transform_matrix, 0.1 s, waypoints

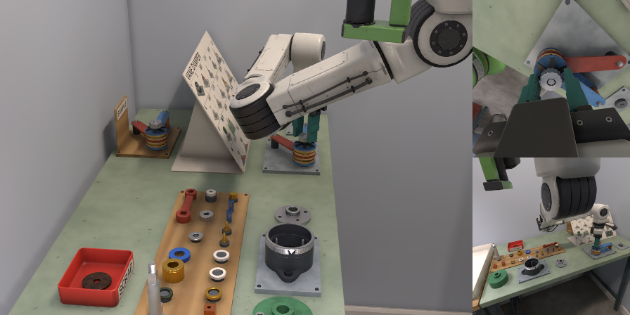R 639 -251 955, 0 0 -100, 89 -46 0, 40. Base. Camera 261 1188 1603, 33 -84 -44, -93 -37 0
matrix: 0.461 0.888 -0.002 0.639 0.888 -0.461 -0.001 -0.251 -0.002 -0.001 -1.000 0.955; gripper: 0.040
base: 0.000 0.000 0.000

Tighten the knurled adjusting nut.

matrix: 0.469 0.883 -0.002 0.639 0.883 -0.469 -0.001 -0.251 -0.002 -0.001 -1.000 0.955; gripper: 0.001
base: 0.000 0.001 0.000
